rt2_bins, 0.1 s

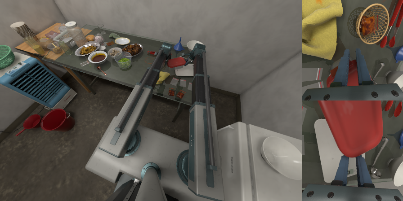R 862 -12 99, 37 20 -91, 89 21 41, 15. L 802 168 98, 41 4 -91, 86 30 40, 15. Camera 24 23 760, 46 17 -87, 35 -94 0

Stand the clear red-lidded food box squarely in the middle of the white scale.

0 132 112 128 128 128 118 209 139 113 128 128 128 117 209
